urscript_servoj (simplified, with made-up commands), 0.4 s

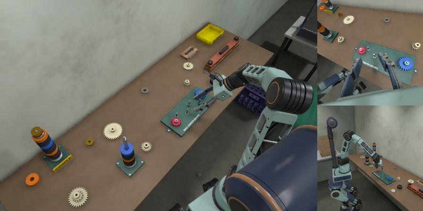R joints 62 19 22 114 37 57 -116, 445 -157 139, 37 48 -79, 78 -62 -1, 60. Torso joints 262. Base. Camera -35 397 1071, 49 -33 -80, -55 -84 1
servoj([1.0887, 0.3298, 0.3891, 1.9934, 0.6507, 0.9911, -2.0205])
rq_move(145)
set_torso([0.262])
set_base([0.000, 0.000, 0.0000])

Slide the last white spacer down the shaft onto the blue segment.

servoj([1.1262, 0.4280, 0.2912, 1.8709, 0.6502, 0.9233, -1.9193])
